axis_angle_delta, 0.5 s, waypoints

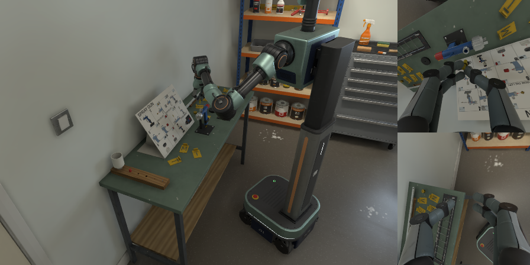R 513 -390 262, 48 -17 -86, -74 -60 -29, 33, tips 0 -26 145, 12 25 147, -12 24 147. L 447 370 267, 18 -9 -98, 0 100 -9, 0, tips 0 9 146, 12 -8 147, -12 -5 146. Base. Camera -600 1283 979, 63 -54 -57, -67 -74 -3

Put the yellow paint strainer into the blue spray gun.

right position: 0.0 0.0 0.0; rotation: -0.47 0.88 0.07 0.1; gripper: 3.4; thumb: 0.0 0.0 0.0; index: 0.0 0.0 0.0; middle: 0.0 0.0 -0.1
left position: 0.0 0.1 -0.7; rotation: -0.75 -0.63 0.23 0.1; thumb: 0.0 -0.3 -0.1; index: 0.0 0.5 -0.2; middle: 0.0 0.0 0.0
base: 0.0 0.0 0.0
